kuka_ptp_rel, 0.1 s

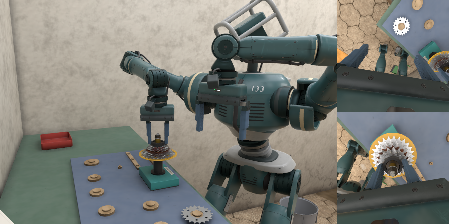R joints -54 136 65 117 -67 80 -153, 387 -171 157, 0 1 -100, 61 -79 -1, 45. L joints 126 26 -107 89 -58 91 -121, 455 98 253, 1 -1 -100, 0 -100 1, 110. Torso joints 322. Base. Camera 1085 428 445, -77 -61 -20, -62 78 0

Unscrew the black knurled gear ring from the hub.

R: PTP_REL {A1 1.46, A2 0.45, A3 -1.75, A4 0.08, A5 0.86, A6 -1.22, A7 10.89}
R: GRIP(59.9)
